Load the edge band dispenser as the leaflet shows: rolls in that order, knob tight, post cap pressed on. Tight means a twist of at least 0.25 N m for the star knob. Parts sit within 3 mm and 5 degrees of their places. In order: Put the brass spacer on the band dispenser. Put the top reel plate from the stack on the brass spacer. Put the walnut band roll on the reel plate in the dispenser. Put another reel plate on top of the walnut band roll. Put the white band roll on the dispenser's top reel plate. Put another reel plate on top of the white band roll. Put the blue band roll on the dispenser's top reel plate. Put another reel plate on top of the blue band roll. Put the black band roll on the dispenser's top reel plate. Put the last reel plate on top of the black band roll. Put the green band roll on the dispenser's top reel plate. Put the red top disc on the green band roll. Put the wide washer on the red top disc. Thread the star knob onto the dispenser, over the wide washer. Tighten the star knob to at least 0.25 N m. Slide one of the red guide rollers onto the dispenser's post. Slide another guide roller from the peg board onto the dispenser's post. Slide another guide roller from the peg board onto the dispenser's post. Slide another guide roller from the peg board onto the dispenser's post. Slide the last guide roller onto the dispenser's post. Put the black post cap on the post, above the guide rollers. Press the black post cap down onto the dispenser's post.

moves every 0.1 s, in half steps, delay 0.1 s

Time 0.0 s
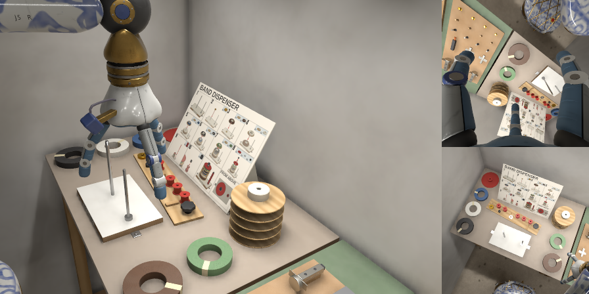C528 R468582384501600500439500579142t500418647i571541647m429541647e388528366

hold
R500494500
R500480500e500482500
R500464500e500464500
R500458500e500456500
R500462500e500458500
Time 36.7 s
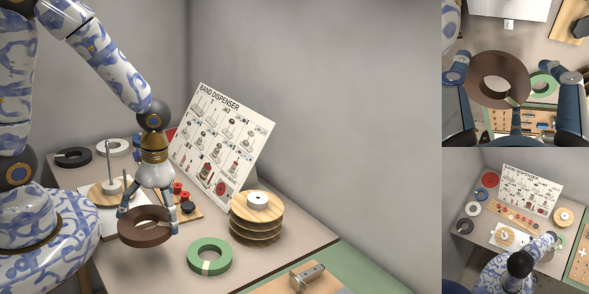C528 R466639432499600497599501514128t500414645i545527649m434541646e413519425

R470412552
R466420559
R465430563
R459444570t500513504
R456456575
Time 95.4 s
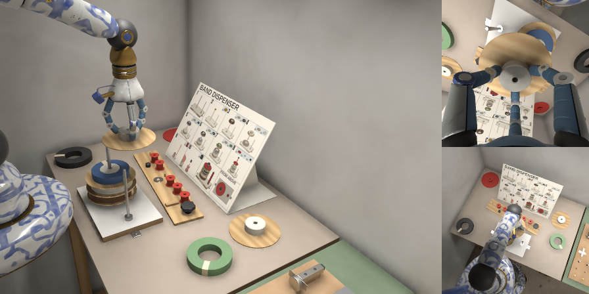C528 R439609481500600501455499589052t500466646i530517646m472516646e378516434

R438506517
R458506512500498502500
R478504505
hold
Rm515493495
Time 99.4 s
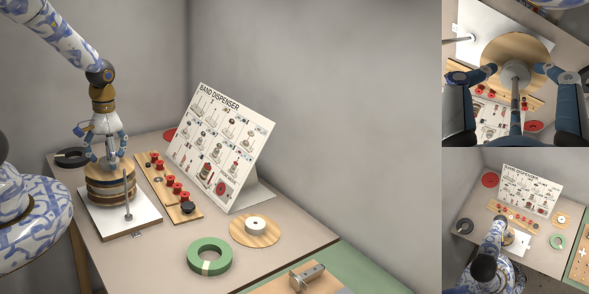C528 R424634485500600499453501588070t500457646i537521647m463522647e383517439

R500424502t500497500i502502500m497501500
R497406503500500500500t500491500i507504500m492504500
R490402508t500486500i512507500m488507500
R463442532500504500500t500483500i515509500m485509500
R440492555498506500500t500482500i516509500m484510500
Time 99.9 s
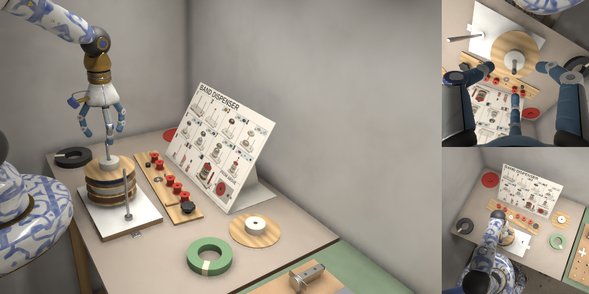C528 R423613485501600499453501588084t500449646i543525647m457525647e372516432

R431526567498506501500t500485501i517509500m484510500
R433540567500506502500t500484501i515509500m485509500
R437548567t500489500
R438554571502502500500
R437562575
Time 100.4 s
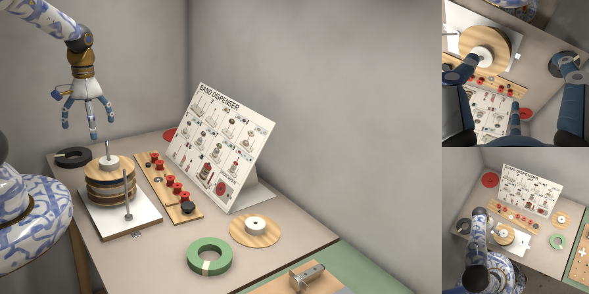C528 R406618502501600498458502591137t500424647i566538647m434539647e376516438

R436570579502498500500
R438574581
R438576581504498501500
R438576579
R439574577504498501500e502548596
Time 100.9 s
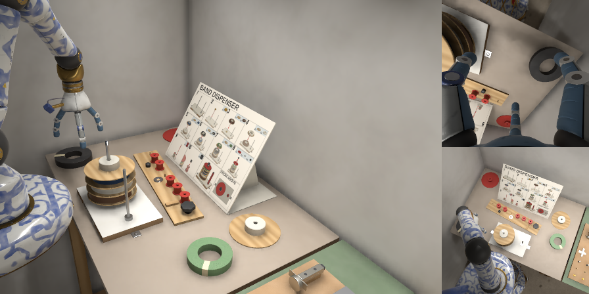C528 R389637523501600498457502590140t500422647i567539647m432539647e388523460

R444568572
R453558562504498501500
R468544545
R478530529
R488514515
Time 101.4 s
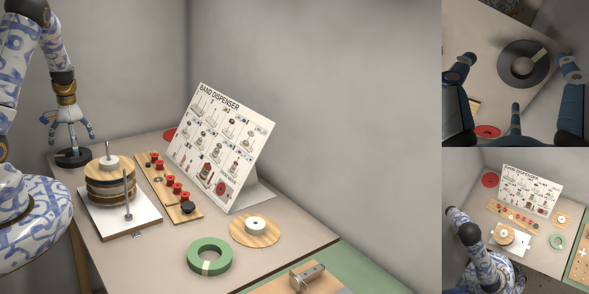C528 R375654540500600499456501590140t500422647i567539647m432539647e387536481

R497504505
hold
hold
R498512501t500502500i498499500m502499500
R495526503t500505501i496497501m504497501
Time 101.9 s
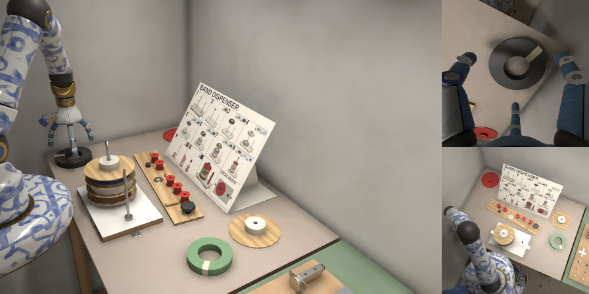C528 R373655542500600500456500590140t500422647i567539647m432539647e387537483

R495536503t500502500i499499500m501499500
R498540500t500503501i497498501m503498501
R500534500t500507501i491495502m509495502
R500524500t500503499i498498499m503499499
Rt500502499i499499499m501499499
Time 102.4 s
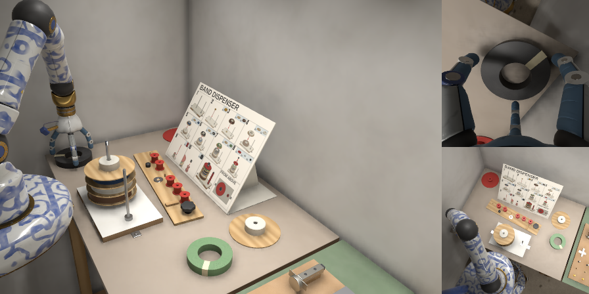C528 R372664542500600500456500590130t500427648i563537648m437536648e386542488

R500502498t500497499i504502498m496502498
Rt500504501i494497501m506496501
R500500500t500511502i485492502m515492502
Rt500504500i497498500m503498500
hold
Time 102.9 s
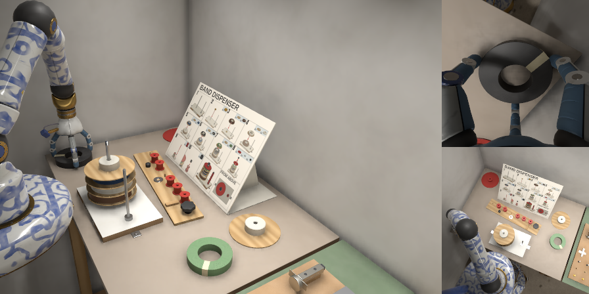C528 R372666542500600500456500590121t500431647i559534648m441534648e386543489

Rt500506500i492496501m508495501
Rt500512501i484491502m516491502
Rt500514502i481489502m519489502
hold
R500496500
R500484500i483490501
R500468498
R506448493
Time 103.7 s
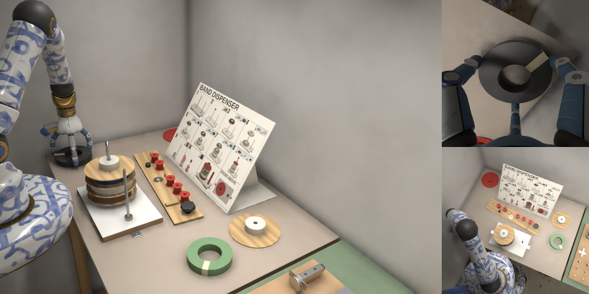C528 R372664542500600500456500590119t500432647i558533647m441534647e386542488

R512432486
R524422471
R536418456500498500500
R546418448
R549422445
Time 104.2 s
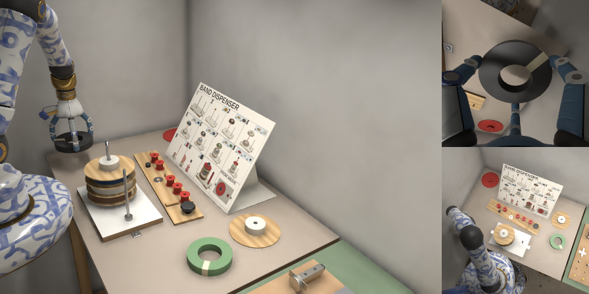C528 R379645535500600501456499590119t500432647i558533647m442534647e387531475

R550426443
R553428439
R556430436498498500500
R556434434t500514501i482491502
R558438434
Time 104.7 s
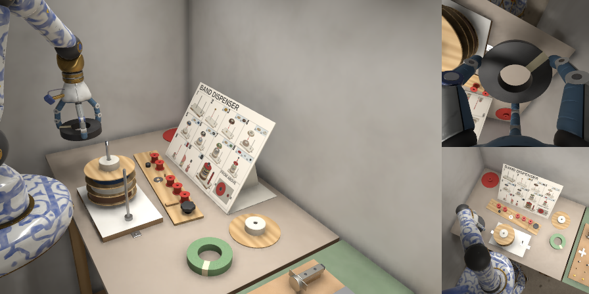C528 R393625519500600501455499589119t500432647i558533647m442534647e384520452

R561442433
R561448431
R562454429498498501500
R562462429
R562472429
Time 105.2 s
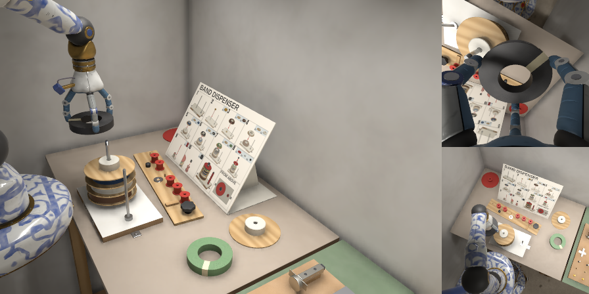C528 R410612501500600501454499589119t500432647i558534648m441534647e374516436

R559482432
R553494437
R541512453498498500500
R526528470
R514534485
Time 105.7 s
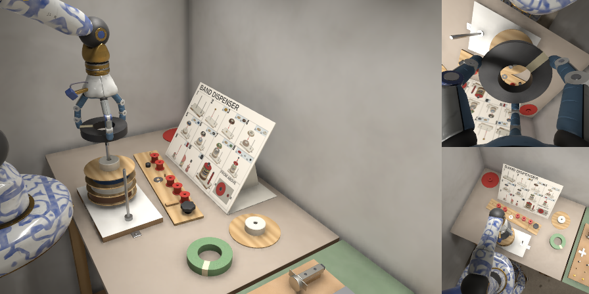C528 R423611486500600500453499588119t500432647i558534648m441534647e371516431

R505532495
R500520498
hold
hold
hold
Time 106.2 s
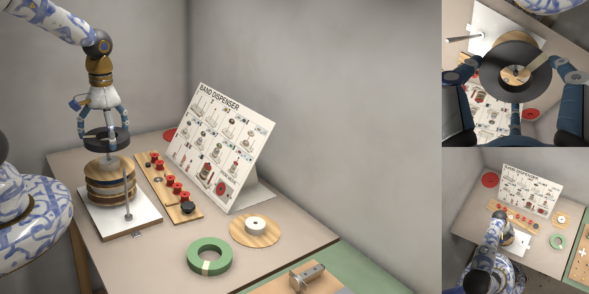C528 R424617484500600500453500588119t500432647i558534648m441534647e374516433

R498510500499500498500
R498526500
R498542500
R500552500
R500548500
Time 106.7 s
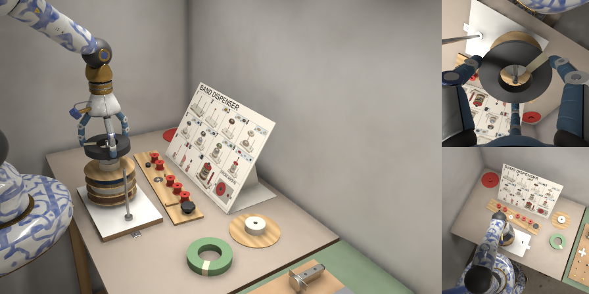C528 R424624484501600499453501588119t500432647i558534648m441534647e376516435

R500538500
R499532498
R499526498
R500524500
R500522500t500510501i487493501m514492502
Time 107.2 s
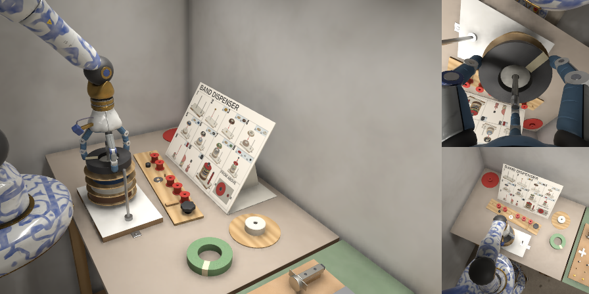C528 R424634484501600499453501588119t500432647i558534648m441534647e382517439

Rt500503501i496498501m505497501
Rt500499500i501500500m499500500
R500496500t500499500i501501500m499501500
Rt500498500i501501500m498501500
R500496500t500498500i502501500m498501500
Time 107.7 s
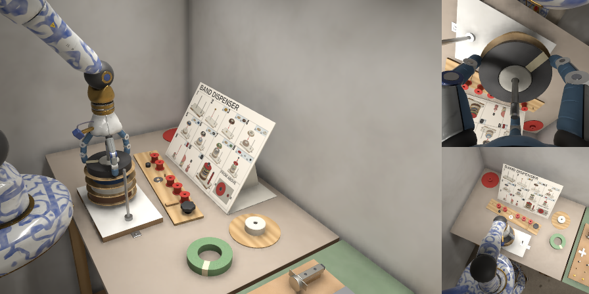C528 R424636484501600499453501588123t500430647i560535648m440535647e384518440

R500496500t500493500i505503500m495503500
Rt500492500i507504500m495503500
Rt500494499i505503499m495503499
hold
Ri501500499
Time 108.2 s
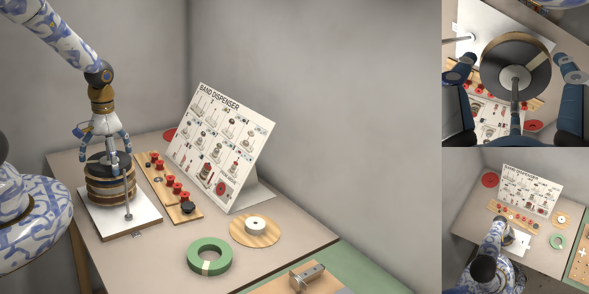C528 R424636484501600499453501588139t500422647i566539647m433538647e384517440

R500496500
R500484500
R500466500
R500444500
R500428500t500504500i497498500m503498500
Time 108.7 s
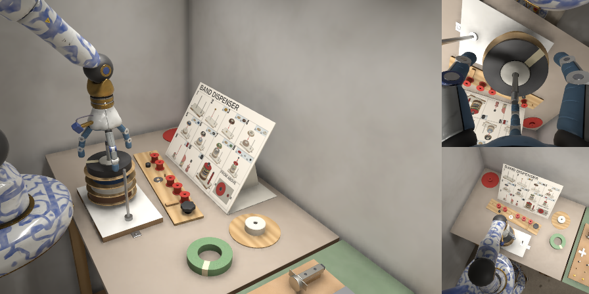C528 R424630485501600499453501588140t500422646i567539646m432539646e381517438

R500410498t500510500i492496500m508495500
R507406496t500513500i489494500m511494500
R537438483t500510500i490494500m511494500
R572480469t500506500i490494500m511494500
R589512465t500504500i490494500m511494500
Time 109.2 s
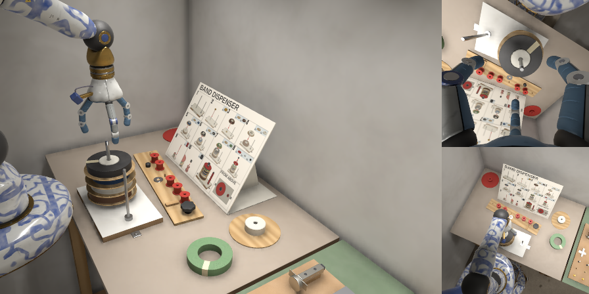C528 R429611482501600500453501588114t500435646i556532647m444532646e372516432

R589528465t500504500i490494500m511494500
R588534465500502500500t500506500i490494500m511494500
R590534463t500508500i490494500m510494500
R596538463500504498500t500509500i496498500m504497500
R601542462t500509500i496498500m504497500
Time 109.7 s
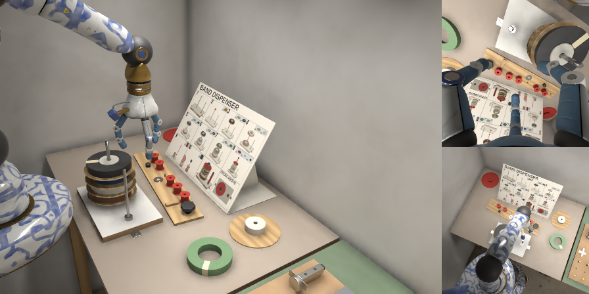C528 R454619472499600500454500589085t500444647i542524647m460524646e388518437

R605544461500504498500t500509500i497498500
R607546459t500505500m502499500
R607546459500504498500t500503500i494497500m506497500
R607546459t500502500i499499500m501500500
R606546459501504496500t500503500i497498500m503498500
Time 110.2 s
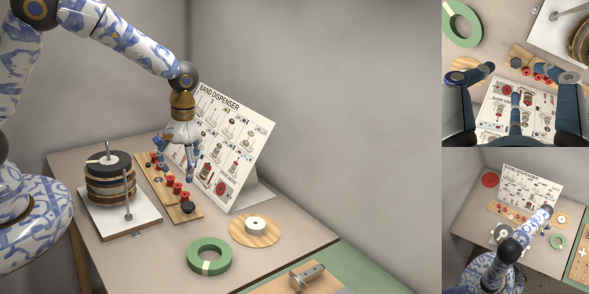C528 R482631462499600500457499590072t500453647i537521647m464521647e412527441

R605546463t500509499i492495498m508496498
R601544470t500502500i501501500m498501500
R594544479
R590546486
R588546494499500498500
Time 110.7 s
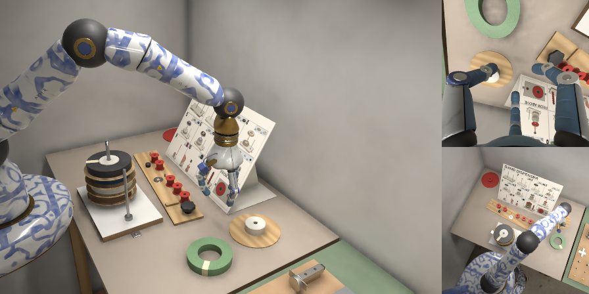C528 R509643454499600501458499591068t500457646i536521646m464521646e434544441

R585546499499498498500
R578544503500496498500
R559534505
R540524504
R520512503
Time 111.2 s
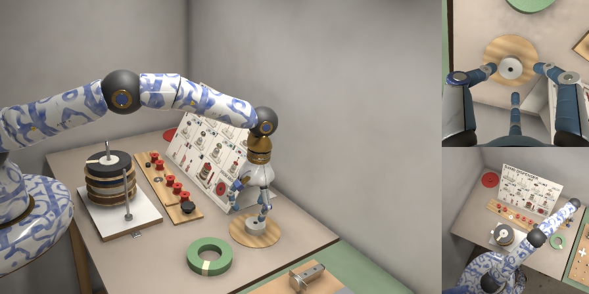C528 R528653454499600500456499590071t500456647i537522647m462522646e449570441

R508504500
hold
R500500500
hold
R500502500t500502500i499499500m502499500
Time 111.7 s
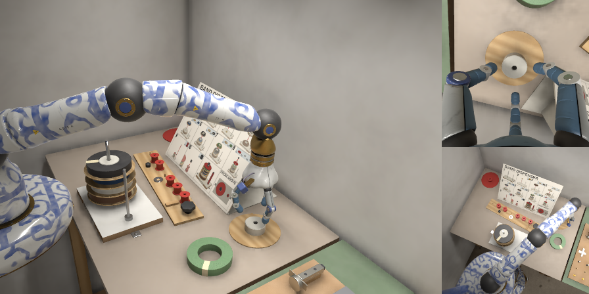C528 R530654454500600500457500590071t500456647i537522647m462522646e451574441

R500512498t500504499i495497499m505497499
R500526498t500502500i499499500m502499500
R500536498t500504499i495497499m505497499
R500538498t500502501i498499501m501499501
R500532498t500504500i496498500m504498500
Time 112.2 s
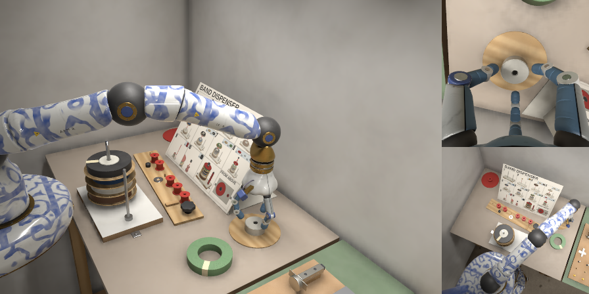C528 R530660454500600500457500590063t500460646i534519646m466519646e452576441

R500524500t500504501i496498501m503498501
R500512500t500505500i496498500m504498500
Rt500505500i500499500m504498500
Rt500500499i501500500m504498500
Rt500503499i496498499m503498499
Rt500507498i489494497m508495497
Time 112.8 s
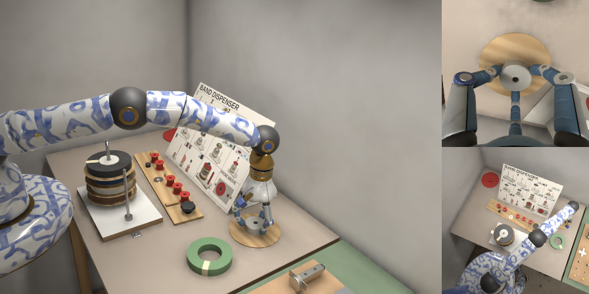C528 R530664454500600500457500590055t500464646i532518647m470517647e453579441

Rt500512497i484491495m512492495
Rt500512497i484491495m514492495
hold
hold
R500482500
R500462500500498500500
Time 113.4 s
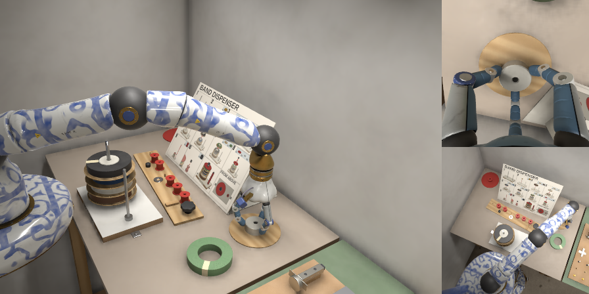C528 R530664454500600500457500590052t500466646i530517647m471516646e453579441

R494446499
R483436494500496500500
R457430489500492500500
R433432487500490502500
R416436497500490502500
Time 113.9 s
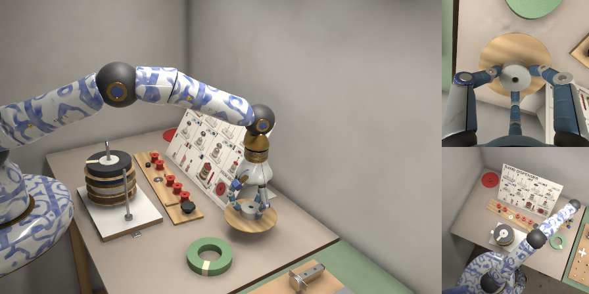C528 R524649452501600500452500588052t500466646i530517647m471516646e448565440

R409444508500494502500
R406448521
R403448533
R403450539501502504500
R403452541501504504500
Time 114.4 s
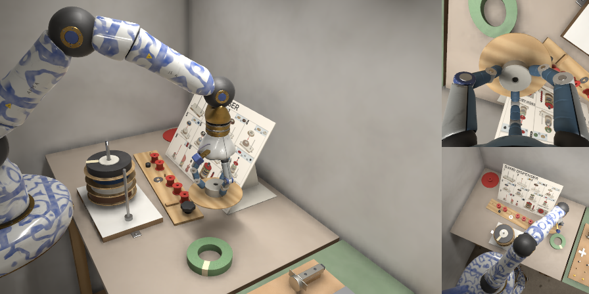C528 R499634457501600500449500586052t500466646i530517647m471516646e429539439

R403452539
R402452537
R400452534499502504500
R402450535
R404450537501502502500
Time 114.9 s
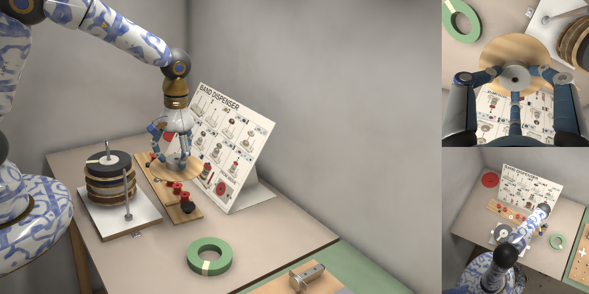C528 R473621466500600500451500587052t500466646i530517647m471516646e406524440

R402452537501502502500
R404456537
R406462538499502504500
R403474539500502502500
R404486537
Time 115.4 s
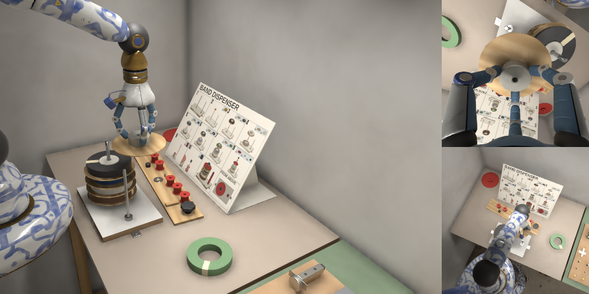C528 R447610476499600501453499588052t500466646i530517647m471516646e384517436

R411496535
R422504531500500500500
R440508524
R456508518
R477504509500500502500m514494496
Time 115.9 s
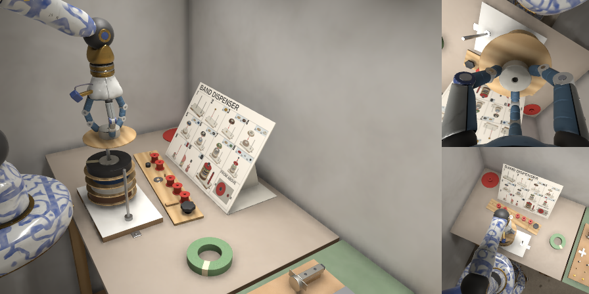C528 R426610483501600501453500588052t500466646i530517647m471516646e371516431

hold
hold
hold
R500508502
R499516504498500500500
R501516502
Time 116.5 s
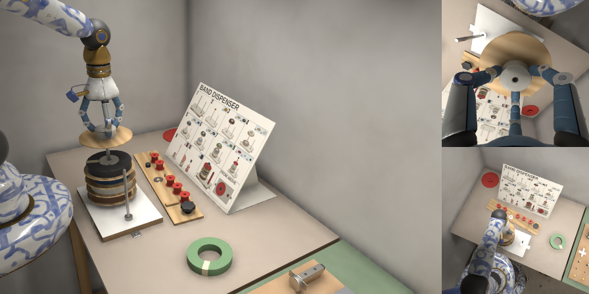C528 R424611484500600500453500588052t500466646i530517647m471517646e371516431

R502514500
R500514498
R500512500
R500506500
hold
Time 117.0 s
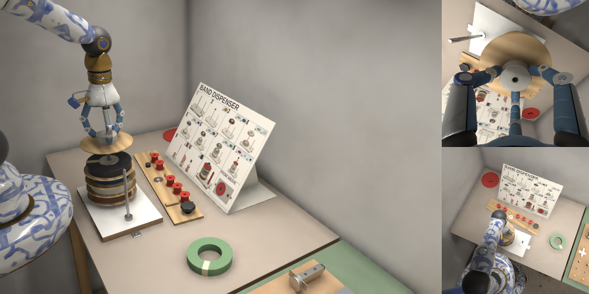C528 R424615485500600499453501588052t500466646i530517647m471517646e373516433

hold
R500508500
R500520500
R500530500
R500538500
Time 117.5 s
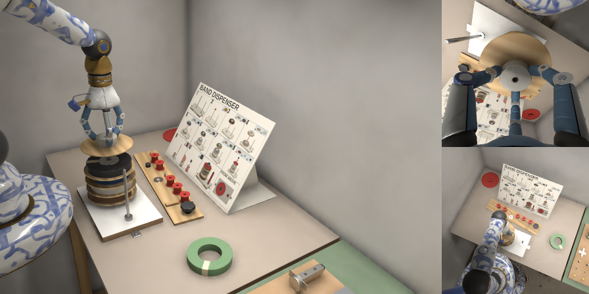C528 R424618484500600499453501588052t500466646i530517647m471517646e374516433

R500540500
R500538500
R500530500
R500520500t500508498i488494496m510495497
Rt500503499i496498499m504498499
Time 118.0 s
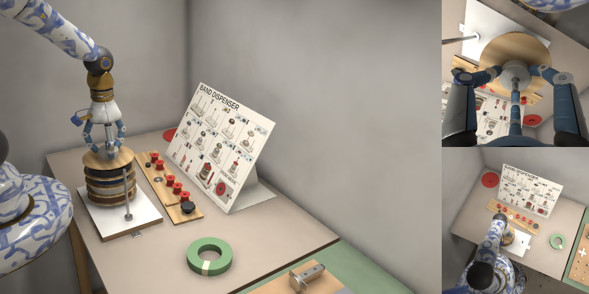C528 R424628484500600499453501588052t500466646i530517647m471517646e379517437

Rt500499500i501500500m499500500
R500498500t500499500i501501500m499501500
Rt500498500i501501500m498501500
R500496500t500498500i502501500m498501500
Rt500494500i505503500m495503500
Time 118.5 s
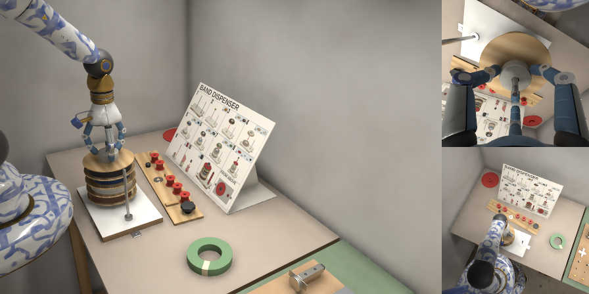C528 R424629484500600500453501588056t500464646i532518647m469518646e380517437

Rt500493500i506503500m494504500
hold
hold
Ri501501500m498501500
R500496500
R500482500
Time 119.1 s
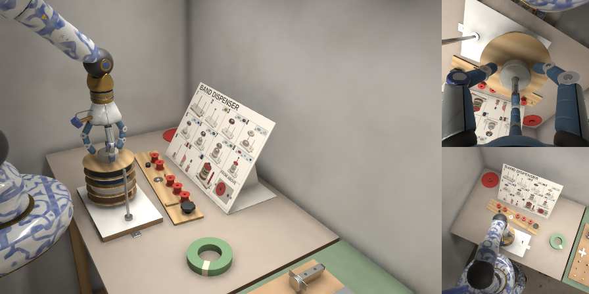C528 R424628485500600500453501588070t500457646i537521647m463522646e379517437

R500466500
R500444500
R505428497t500497500i503502500m497501500
R526428478500502500500t500492500i507504500m492504500
R552442458500506502500t500486500i512507500m488507500
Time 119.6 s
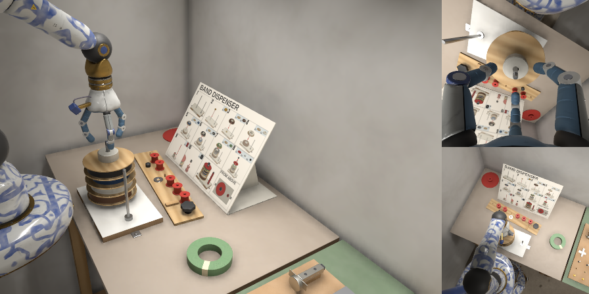C528 R424617484501600500453501588072t500456646i538522647m462522646e373516433

R575476441500508502500t500483500i515509500m485509500
R591506428500508500500t500482500i516509500m484509500
R596518424498508500500t500485500i515508500m486508500
R597520422498510500500t500490500
R591524426498510500500m495503500
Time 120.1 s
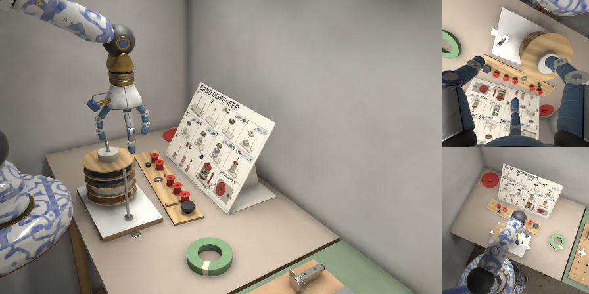C528 R447612467499600500460500591121t500431647i559534647m441534647e382517434

R583530433500508498500t500498500
R578534437500506498500
R576536437499506498500
R578542437499508498500
R578550437499508498500
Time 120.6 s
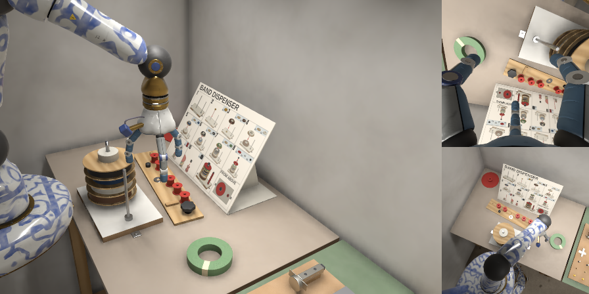C528 R467619451499600500465500594128t500428647i562536647m438536647e396520435

R578564437499508498500
R578576439500508498500
R573586442500506498500
R565592447499506498500
R557586455
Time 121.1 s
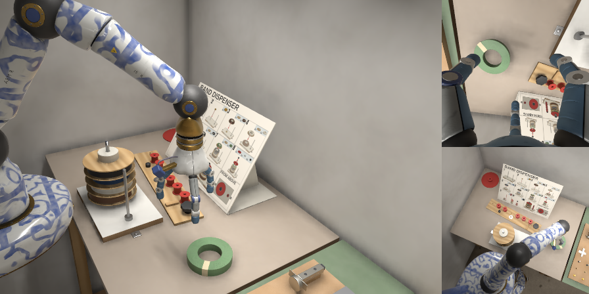C528 R488637435499600500472499596128t500428647i562536647m438536647e419531433

R547574462499504498500
R534556472500504498500
R523538481
R513518491
hold
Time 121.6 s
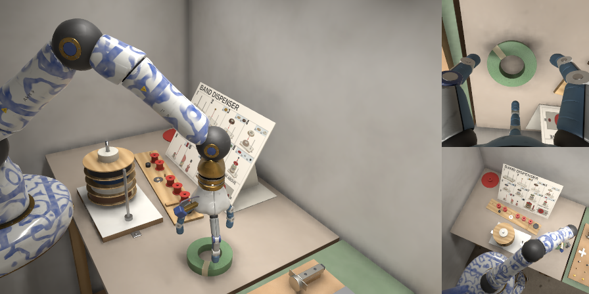C528 R499655425499600500475499597128t500428647i562536647m438536647e434543430

R500500500
hold
R500502500t500502500i498500500m502499500
R502514499t500505501i497499501m503498501
R502526499499502498500t500509501i491495502m509495502
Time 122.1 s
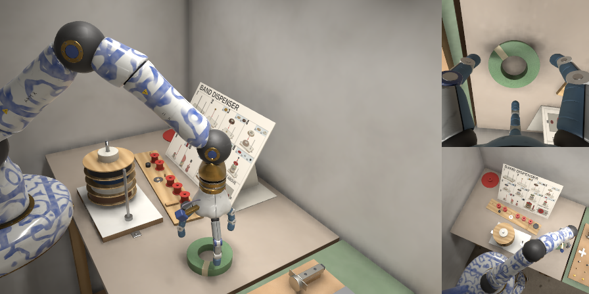C528 R500656425499600500475500597127t500429647i562536647m438536647e434544429

R502536499t500501500i499500500m501499500
R500538498500500500500t500503501i495497501m505497501
R500534498t500497499i503502498m498501498
R500524500t500502500i500500499m501499499
Rt500503499i500500499m501500499
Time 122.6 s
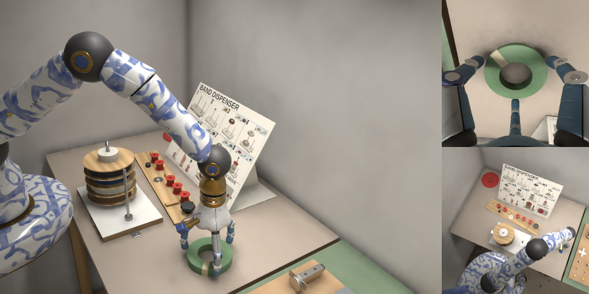C528 R500665425500600500476500597117t500433647i557533648m443533647e438548429

R498502500t500505499i498498499m503498499
R500500500i497498500m504498500
R500500500t500503500i497498500m504498500
Rt500498500i500501500m505497500
Rt500499500i499500500m501499500
Rt500505501i492495501m508495501
Rt500512501i484491501m515492501
Rt500515500i480488500m519489499
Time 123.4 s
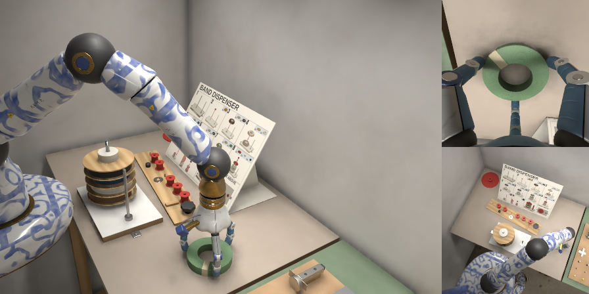C528 R500666425500600500476500597110t500436646i556532647m447530647e439549429

Rt500514500i481489500
R500498500m518490499
R500484500
R498464501
R490444508
R480430515
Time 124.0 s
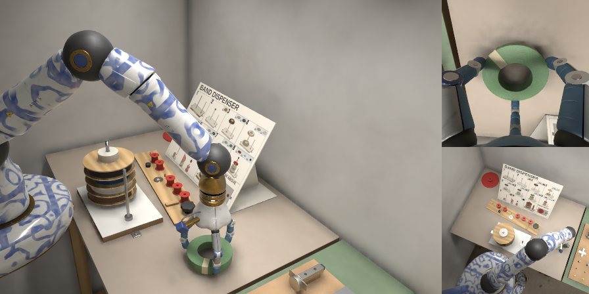C528 R500662425500600500476500597107t500438647i554531647m449529647e437547429

R463420530
R448416540500498500500
R438420548
R435424551
R433426553501498502500
